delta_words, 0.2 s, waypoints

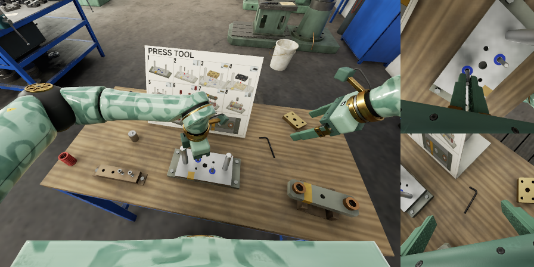R 307 363 296, -34 87 36, 71 -1 70, 110. L -9 478 263, 1 100 0, 25 0 -97, 6. Base. Head 0 54. Camera 549, 0 81 59, 100 0 0

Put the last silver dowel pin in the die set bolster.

R right 0 tipaway 0 L down 2 near 1 tipaway 0 close 6 B500499500
